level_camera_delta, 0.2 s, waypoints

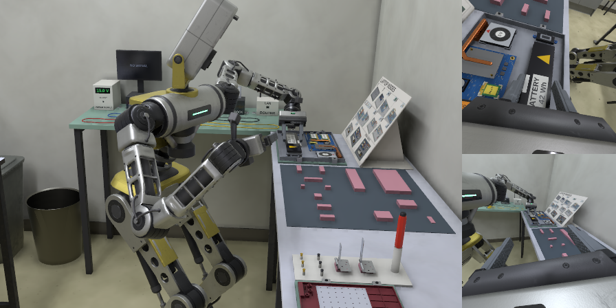R 73 407 1309, 38 8 92, 87 -36 -32, 110. L 260 577 1906, -4 65 -76, -100 0 5, 55. Base. Camera 1415, 1 32 95, 100 -2 0

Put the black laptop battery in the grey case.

R500500500 L500503500500498500494 B500500500
